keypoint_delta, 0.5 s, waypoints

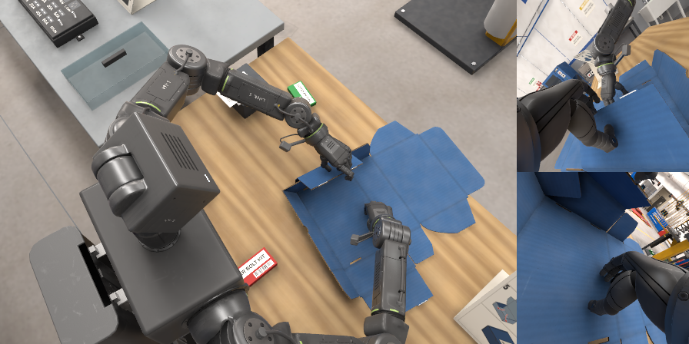R 250 1220 438, 1 100 1, 2 -1 100, 45, tips 11 10 104, 18 70 105, 3 66 105, -10 68 102, -23 70 92. L 162 1113 531, 26 94 -24, -70 35 62, 28, tips 14 -12 90, 13 -69 91, 5 -36 63, -8 -34 56, -18 -33 50. Base. Camera 2034, -4 90 44, 100 4 0

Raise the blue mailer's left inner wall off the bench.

R500514498499501515499501485t501506500i500499500m500501501r500500500 L501521493516496484519482481t499502500i500500500m500500500r500500500l500500500 B500500500
